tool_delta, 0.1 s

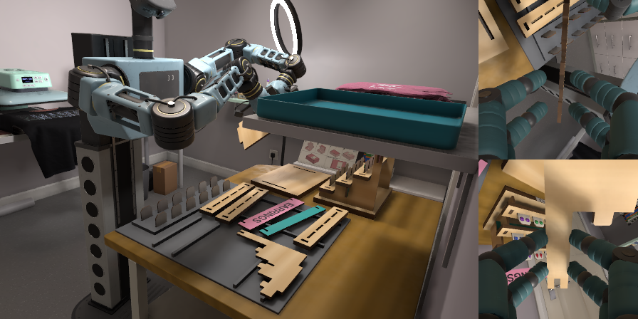R 137 219 1051, 62 72 32, -15 -29 95, 16, tips 19 -16 130, 19 17 131, -19 16 131, -19 -17 130. L 93 214 1175, -52 74 -42, -65 -66 -36, 22, tips 19 19 131, 19 -19 131, -19 -19 131, -19 19 131. Base. Camera 470, 2 31 95, 100 -5 0

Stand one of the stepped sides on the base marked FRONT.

R488520503497495498485t500522490i500465479m500465479r500532482 L502501525498501502499t500500500i500500500m500500500r500500501 B500500500
